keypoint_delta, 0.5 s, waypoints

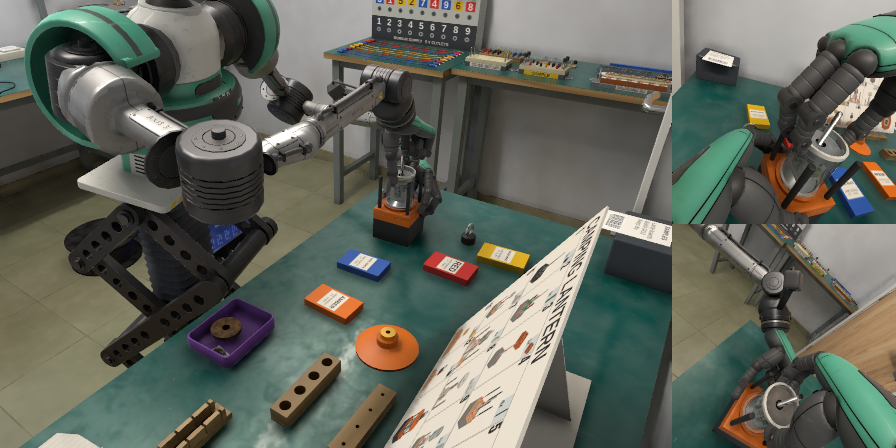R 119 425 892, 2 100 -1, 51 0 86, 48, tips 15 17 124, 24 80 125, 7 80 125, -10 42 56, -22 42 50. L 127 502 907, -42 55 -72, -86 0 51, 71, tips 15 -5 125, 24 -91 126, 6 -91 125, -10 -43 56, -22 -42 51. Base. Camera 561, 0 52 86, 100 1 0

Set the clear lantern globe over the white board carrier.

R500506500508499513493499488t500503500i500499500m500498500r500500500l501499501 L500500500513501492487501507t500476498i499512501m500512498r500501500l501501501 B500500500
